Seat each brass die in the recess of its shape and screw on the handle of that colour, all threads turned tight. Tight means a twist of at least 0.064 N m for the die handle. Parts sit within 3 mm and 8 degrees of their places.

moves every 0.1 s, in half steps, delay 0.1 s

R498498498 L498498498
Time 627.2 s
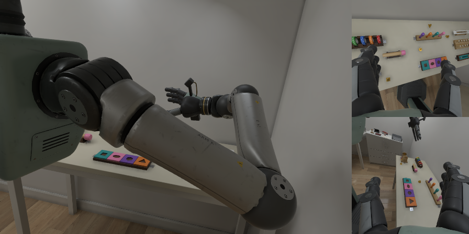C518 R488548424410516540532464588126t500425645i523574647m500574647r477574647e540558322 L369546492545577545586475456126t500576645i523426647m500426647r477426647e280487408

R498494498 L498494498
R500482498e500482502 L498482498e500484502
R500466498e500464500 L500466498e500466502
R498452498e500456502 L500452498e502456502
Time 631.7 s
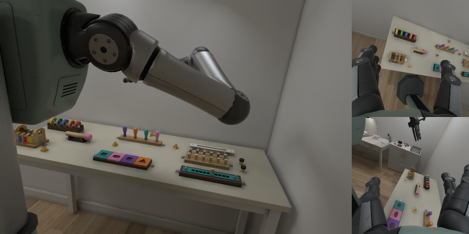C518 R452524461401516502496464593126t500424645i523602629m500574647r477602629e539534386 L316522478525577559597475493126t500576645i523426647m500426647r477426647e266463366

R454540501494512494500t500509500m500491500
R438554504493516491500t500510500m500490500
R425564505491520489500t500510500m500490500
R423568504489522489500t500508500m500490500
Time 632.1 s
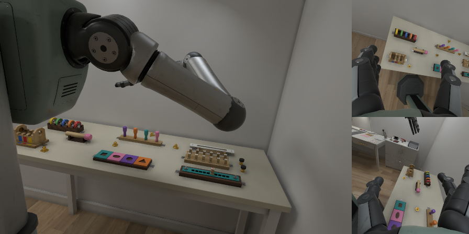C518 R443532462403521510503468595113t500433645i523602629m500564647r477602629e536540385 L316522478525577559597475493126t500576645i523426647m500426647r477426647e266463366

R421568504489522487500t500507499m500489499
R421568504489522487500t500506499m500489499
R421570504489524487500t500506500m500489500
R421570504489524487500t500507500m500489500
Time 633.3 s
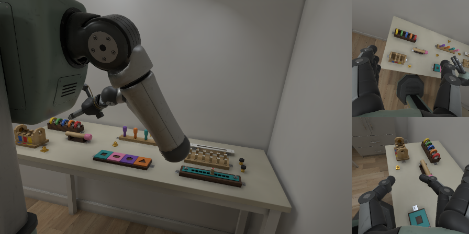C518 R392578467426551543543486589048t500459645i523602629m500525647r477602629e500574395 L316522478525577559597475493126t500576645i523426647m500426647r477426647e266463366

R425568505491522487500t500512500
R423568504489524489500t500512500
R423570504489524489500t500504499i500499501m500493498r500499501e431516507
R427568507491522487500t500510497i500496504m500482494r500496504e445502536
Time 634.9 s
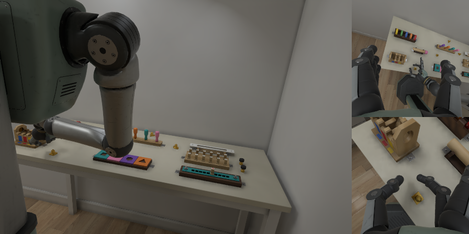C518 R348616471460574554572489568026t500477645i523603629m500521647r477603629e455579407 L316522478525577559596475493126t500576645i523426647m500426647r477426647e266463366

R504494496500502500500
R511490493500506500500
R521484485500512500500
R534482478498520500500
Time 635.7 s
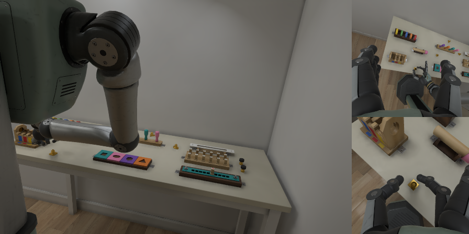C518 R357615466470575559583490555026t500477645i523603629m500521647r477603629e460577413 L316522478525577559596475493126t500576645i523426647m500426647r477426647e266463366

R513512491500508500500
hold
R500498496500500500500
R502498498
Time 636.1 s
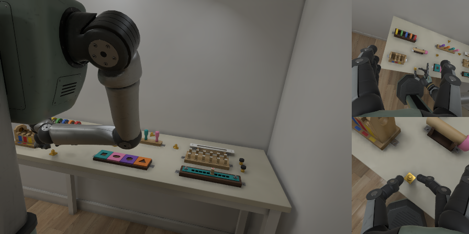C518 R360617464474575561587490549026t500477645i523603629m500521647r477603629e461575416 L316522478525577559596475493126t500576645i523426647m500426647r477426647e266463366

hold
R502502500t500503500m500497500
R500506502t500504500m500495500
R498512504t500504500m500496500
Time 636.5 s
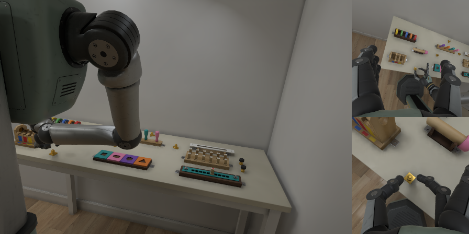C518 R360618464474575561586489549026t500477645i523603629m500521647r477603629e461575415 L316522478525577559596475493126t500576645i523426647m500426647r477426647e266463366

R498520504t500502500i500499501m500497499r500499501e494504494
R498524504t500505498i500496503m500492497r500496503
R500524504t500502500i500499500m500499500r500499500
R502520500t500502500i500499500m500497500r500499500
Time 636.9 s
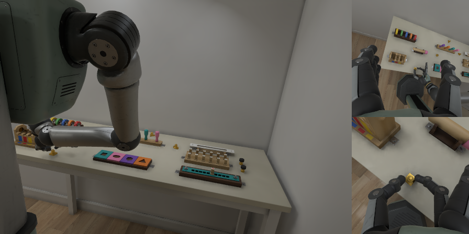C518 R359622465474575561586489549016t500481644i523602630m500515646r477602630e460576414 L316522478525577559596475493126t500576645i523426647m500426647r477426647e266463366

R502514498t500499501i500503498m500503502r500503498
Ri500502499m500502501r500502499
Ri500501499m500503501r500501499
Rt500500501m500498500
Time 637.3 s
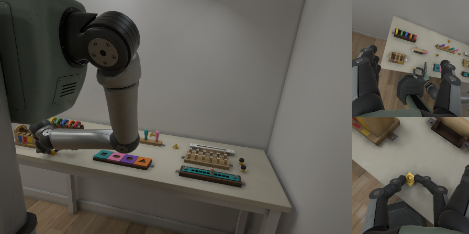C518 R359625466474575561586489549015t500483644i523603629m500515647r477603629e460577412 L316522478525577559596475493126t500576645i523426647m500426647r477426647e266463366

R502502498t500504501m500495500
hold
Rt500500499m500498499
Rt500502499i500503497m500493497r500503497
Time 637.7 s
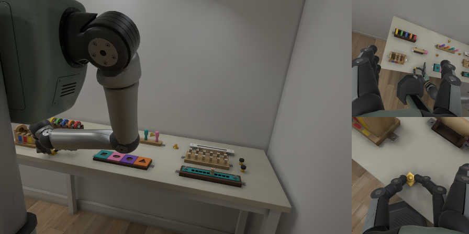C518 R359625465474575561586490550013t500484645i523598633m500515648r477598633e460577412 L316522478525577559596475493126t500576645i523426647m500426647r477426647e266463366

Rt500505497i500499501m500489495r500499501
Ri500496503r500496503
Ri500495504r500495504
Ri500494504r500494504
Ri500494504r500494504
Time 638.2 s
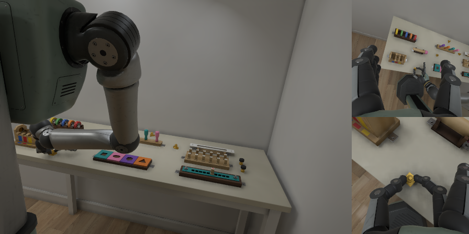C518 R359625466474575561586490549011t500484644i523594637m500513646r477594637e460577411 L316522478525577559596475493126t500576645i523426647m500426647r477426647e266463367

hold
R502500498i500495503r500495503
R506490498
R512476497i500495503r500495503
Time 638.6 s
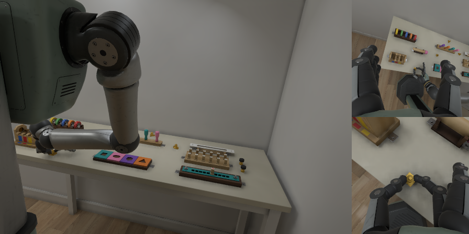C518 R359625466474575561586490549011t500484644i523587641m500513646r477587641e460577411 L316522478525577559596475493126t500576645i523426647m500426647r477426647e266463366

R530458496t500504499i500497501m500494498
R553446494500498500500t500502500i500500499m500496499r500500499
R577450494t500503500i500502498m500495499r500503498
R595460493500498500500t500504499i500503498m500494498r500503498e592488497
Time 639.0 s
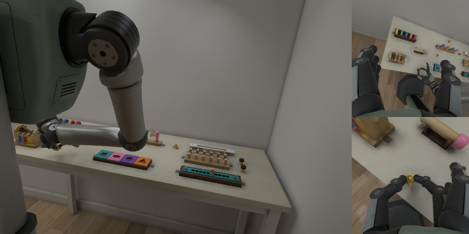C518 R367616465474575560586490550012t500484645i523584642m500513646r477584642e467576414 L316522478525577559596475493126t500576645i523426647m500426647r477426647e266463366

R605478490500496500500t500505498m500493497r500501499e602490475
R607490490i500499501m500492497r500498501
R607498488500498500500t500506498i500497502m500491497r500496502
R607500488500496500500i500495503r500495503e593492410
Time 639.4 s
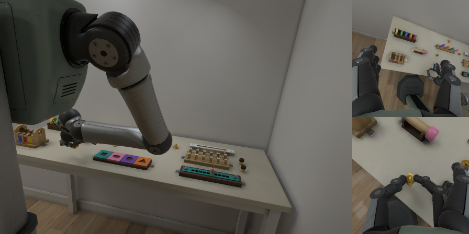C518 R390612464472575560585490552011t500484645i523586641m500513646r477585641e488574408 L316522478525577559596475493126t500576645i523426647m500426647r477426647e266464366

R609502488i500494503r500495503e591482404
R607504490502498500500r500496502
R599508491500498500500
R587512492500498500500i500498501r500498501
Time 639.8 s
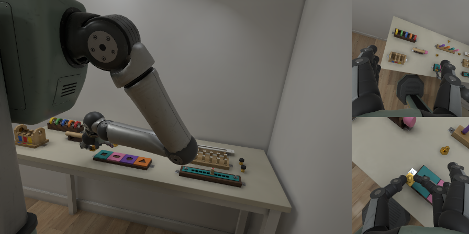C518 R412613461471575560584489554011t500484645i523580644m500513647r477580644e508571389 L316522478525577559596475493126t500576645i523426647m500426647r477426647e266463366

R565512493
R538508495
R518502497
hold
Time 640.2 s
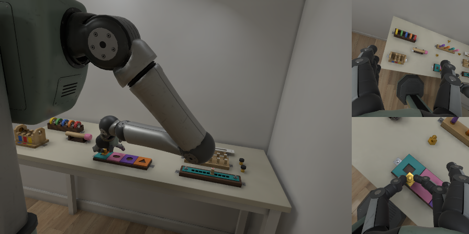C518 R424615461471575559583489555011t500484645i523579645m500513647r477579645e518564380 L316522478525577559596475493126t500576645i523426647m500426647r477426647e266463366

hold
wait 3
R502498496
hold
hold
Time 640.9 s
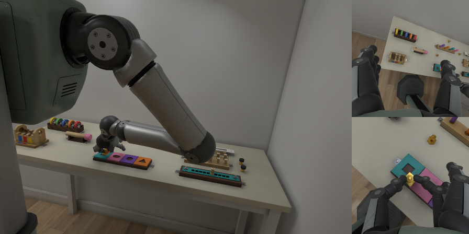C518 R425615461471575559583489554011t500484645i523579645m500513647r477579645e519563380 L316522478525577559596475493126t500576645i523426647m500426647r477426647e266463366

hold
R498500504500498500500
R493504510
R487508519500496500500e488508521
R482510525e484510525
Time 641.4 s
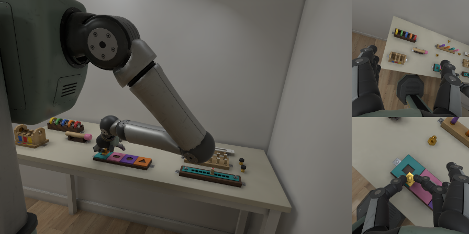C518 R424616462470575559583489555011t500484645i523579645m500513647r477579645e518564381 L316522478525577559596475493126t500576645i523426647m500426647r477426647e266463366

R484510523500496500500
R489510515m500493497
R493508510t500504499i500503498m500496499r500503498
R498508502t500503499i500507497m500497499r500507496
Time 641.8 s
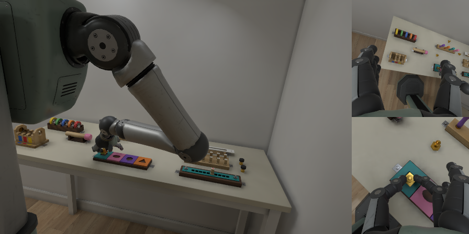C518 R420618467469575558581489557011t500484645i523579645m500513647r477579645e515566385 L316522478525577559596475493126t500576645i523426647m500426647r477426647e266463366

R502508498i500509496r500509495
R502508496i500508496r500508496
R500508498
R500508498i500503498m500495498r500503498
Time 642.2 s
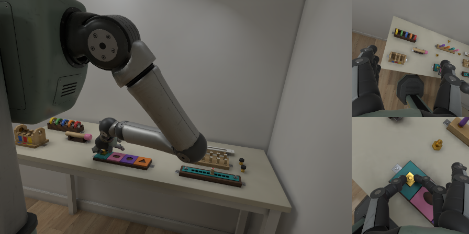C518 R420620467469575558581489557012t500484645i523587641m500514647r477587641e514567385 L316522478525577559596475493126t500576645i523426647m500426647r477426647e266463366

R502506498
hold
hold
Rt500502499m500496499
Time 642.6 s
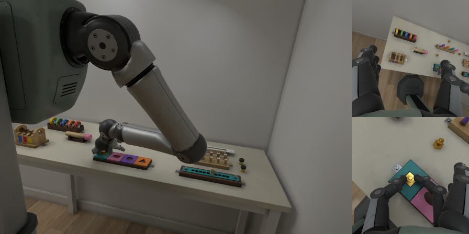C518 R420622467469575558581489557012t500484645i523590639m500514647r477589639e514567385 L316522478525577559596475493126t500576645i523426647m500426647r477426647e266463366

Rt500501500m500499500
R502498498t500499500m500501500
hold
R500496498t500499500m500501500
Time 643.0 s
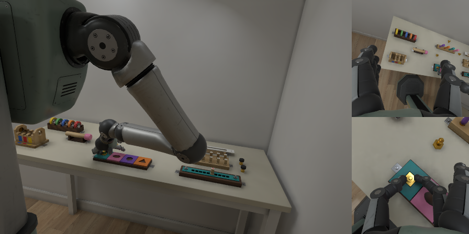C518 R420621467469575558581489557013t500484645i523590639m500515647r477590639e514567385 L316522478525577559596475493126t500576645i523426647m500426647r477426647e266463366

R500494498t500498500
R500488498t500496500m500503500
R502482496t500494500i500504497m500506499r500504497
R504476494i500508494r500508494
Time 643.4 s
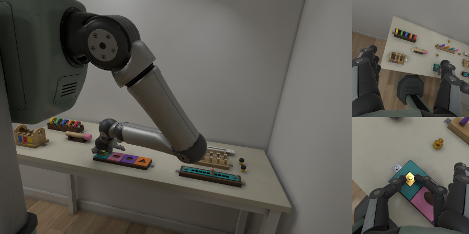C518 R420620467469575558581489557016t500482645i523590639m500516647r477590639e514567385 L316522478525577559596475493126t500576645i523426647m500426647r477426647e266463366

R505472492t500497500i500510493r500509493
R505472490i500508494r500507495
R505478492i500505495r500505496
R502488494i500503497r500504497
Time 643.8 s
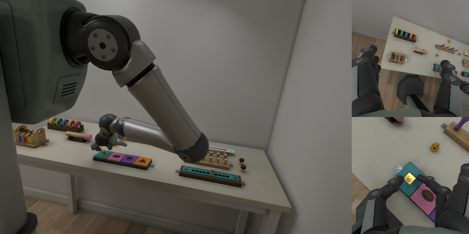C518 R421615466469575558581489557026t500478645i523599632m500521646r477598632e515566385 L316522478525577559596475493126t500576645i523426647m500426647r477426647e266463366

hold
R502498498i500504496
Ri500504496
hold
R500490500e503498508
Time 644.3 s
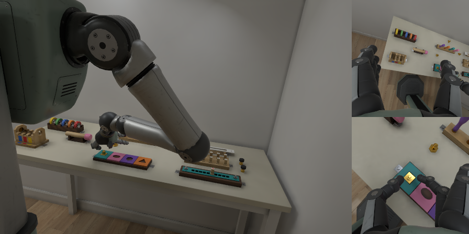C518 R421614465469575558581489557026t500478645i523599632m500522646r477602629e516565384 L316522478525577559596475493126t500576645i523426647m500426647r477426647e266463366

R502482504
R505478520500502500500
R505480538500506500500i500504496
R507490563500510500500
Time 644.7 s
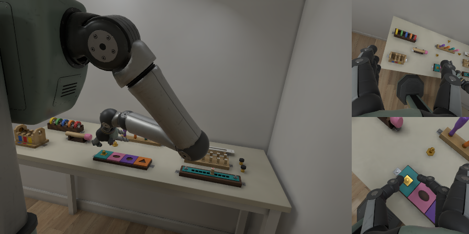C518 R421610469470575559582489556026t500477645i523599633m500522646r477602629e516565387 L316522478525577559596475493126t500576645i523426647m500426647r477426647e266463366

R508498581500512500500e467514546
R510508585500512500500e464512550
R510514583500512500500i500504496e467510544
R511522573500510500500e469508538
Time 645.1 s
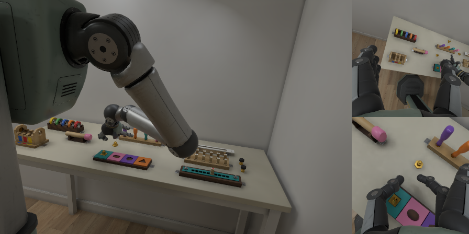C518 R423611486475575561586489549026t500477645i523598633m500522646r477602629e509568395 L316522478525577559596475493126t500576645i523426647m500426647r477426647e266463366

R510526561500508500500e476504532
R507526541500506500500
R504518524502504500500i500504496
R503508510
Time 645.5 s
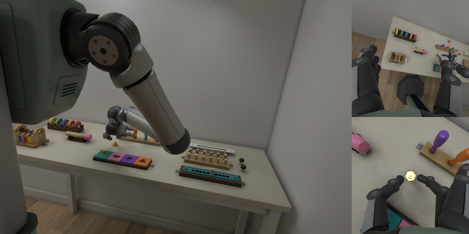C518 R424617498479576562589489544026t500477645i523598633m500522646r477602629e503570402 L316522478525577559596475493126t500576645i523426647m500426647r477426647e266463366

hold
Ri500506494
hold
R502500498t500501500i500505496m500499500
R502504500t500504500m500496500
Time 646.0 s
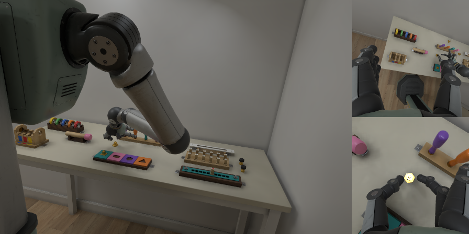C518 R424617499479575562589489544026t500477645i523599633m500522646r477602629e503570403 L316522478525577559596475493126t500576645i523426647m500426647r477426647e266463366

R500508502
R498516506m500496500
R497522508t500503499i500499500m500496499r500499501
R498526504t500501500i500500499m500499500r500501500
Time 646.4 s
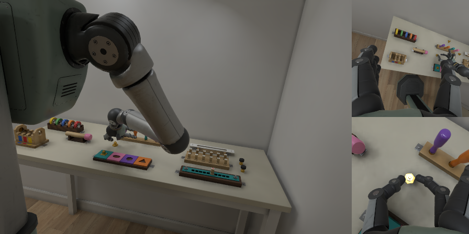C518 R424620500479575562589489544019t500481645i523603629m500518646r477602629e502570403 L316522478525577559596475493126t500576645i523426647m500426647r477426647e266463366

R500522500t500501500i500500499m500499500
R502516498t500504499i500498502m500495498r500497502
R502508498t500500501i500501500m500499500r500499500
R502504498t500503499i500500501m500496499r500500499
